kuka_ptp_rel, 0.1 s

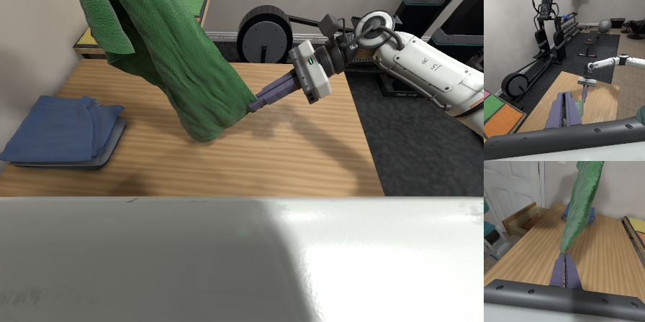R joints 65 43 -66 92 -62 64 -64, 472 -31 982, -10 82 -57, 99 14 3, 4. L joints 111 50 -53 84 -65 92 -8, 482 178 1372, 40 -68 -61, -86 -50 0, 7. Torso joints 375. Base. Head 0 63. Camera 133 0 1323, 45 0 -89, 0 -100 0

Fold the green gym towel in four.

R: PTP_REL {A1 1.29, A2 1.92, A3 0.11, A4 1.69, A5 -0.51, A6 1.21, A7 1.78}
R: GRIP(3.4)
L: PTP_REL {A1 -0.10, A2 -0.10, A3 0.04, A4 -0.58, A5 0.54, A6 0.96, A7 -1.13}
L: GRIP(6.4)
